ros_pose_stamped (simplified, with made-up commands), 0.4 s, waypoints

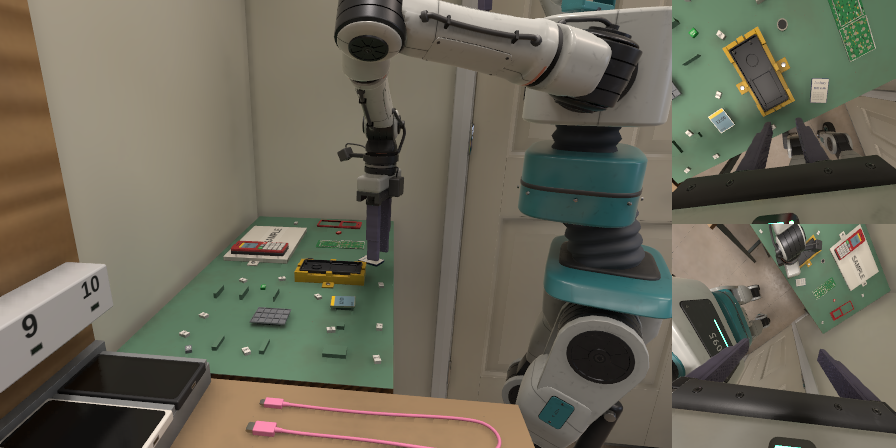R 313 -28 504, -4 -11 -99, 92 -40 1, 128. L 384 175 67, 0 0 -100, 5 -100 0, 44. Base. Camera 53 944 388, 47 -83 -30, -87 -49 0
right_pose: {position: {x: 0.3130, y: -0.0279, z: 0.5038}, orientation: {x: 0.834, y: 0.548, z: -0.045, w: 0.036}}
right_gripper: {position: 0.1280}
left_pose: {position: {x: 0.3840, y: 0.1755, z: 0.0669}, orientation: {x: 1.000, y: 0.023, z: 0.000, w: 0.000}}
left_gripper: {position: 0.0438}
base: {forward: 0.0000, left: 0.0000, turn_left: 0.000}

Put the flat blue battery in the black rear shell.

right_pose: {position: {x: 0.3126, y: -0.0279, z: 0.5040}, orientation: {x: 0.834, y: 0.548, z: -0.045, w: 0.036}}
left_pose: {position: {x: 0.3832, y: 0.1764, z: 0.0670}, orientation: {x: 1.000, y: 0.023, z: 0.002, w: 0.001}}
base: {forward: 0.0207, left: -0.0014, turn_left: -0.155}
